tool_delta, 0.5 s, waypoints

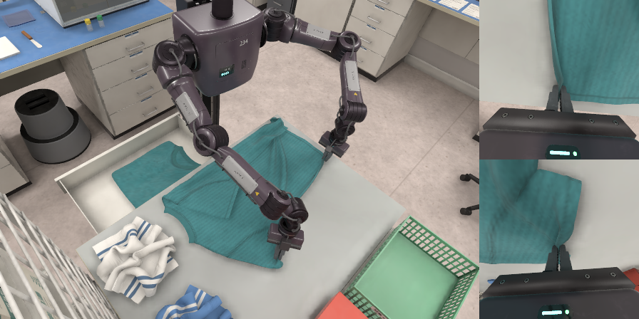R 202 1020 378, -12 94 -32, 98 6 -20, 3. L 447 1022 819, -5 100 3, -75 -6 66, 4. Base. Camera 1816, 5 79 61, 100 -7 0

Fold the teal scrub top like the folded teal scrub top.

R495502493500500500497 L501487492489500501502 B500500500
